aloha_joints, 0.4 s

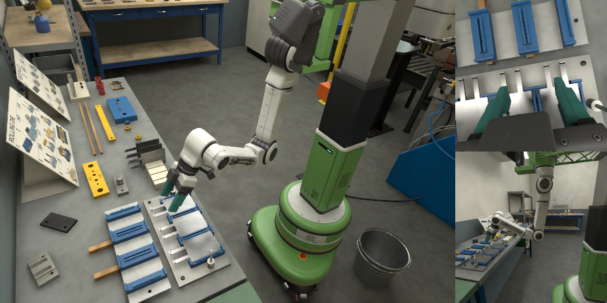R joints -8 2 -16 120 -11 -95 21, 781 79 117, 50 0 -87, -1 -100 0, 65. Torso joints 584. Base. Camera 976 741 841, -41 -68 -61, -87 48 5
[-0.140, 0.040, -0.278, 2.099, -0.195, -1.654, 0.362, 0.69, 0.584, 0.000, 0.000, 0.000]

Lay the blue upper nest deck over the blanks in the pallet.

[-0.111, 0.256, -0.247, 1.773, -0.119, -1.531, 0.348, 0.69, 0.584, 0.000, 0.000, 0.000]
